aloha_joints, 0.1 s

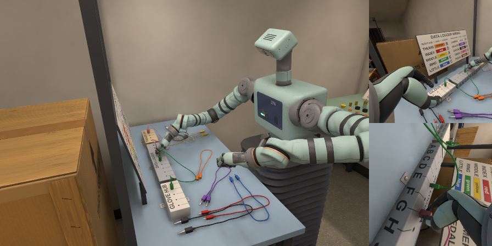R joints 31 41 -22 103 43 -64 -17, 592 -248 886, 60 -39 -70, 53 84 -2, 4, tips 13 27 104, 13 50 105, 6 37 52. L joints 30 102 -28 124 133 -24 14, 440 242 1058, 1 -63 -77, -95 25 -21, 14, tips 13 -20 104, 13 -58 105, 5 -36 62. Torso joints 248. Base. Camera 766 888 1535, -26 -88 -40, -95 30 -5
[0.516, 1.777, -0.497, 2.166, 2.329, -0.411, 0.243, 0.18, 0.013, -0.020, 0.104, 0.013, -0.058, 0.105, 0.005, -0.036, 0.062, 0.537, 0.709, -0.388, 1.804, 0.750, -1.116, -0.290, 0.04, 0.013, 0.027, 0.104, 0.013, 0.050, 0.105, 0.006, 0.037, 0.052, 0.248, 0.000, 0.000, 0.000]

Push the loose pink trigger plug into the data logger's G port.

[0.517, 1.775, -0.499, 2.165, 2.327, -0.412, 0.245, 0.18, 0.013, -0.020, 0.104, 0.013, -0.058, 0.105, 0.005, -0.036, 0.062, 0.538, 0.709, -0.387, 1.806, 0.752, -1.120, -0.288, 0.06, 0.014, 0.027, 0.104, 0.014, 0.050, 0.105, 0.006, 0.037, 0.052, 0.249, 0.000, 0.000, 0.000]
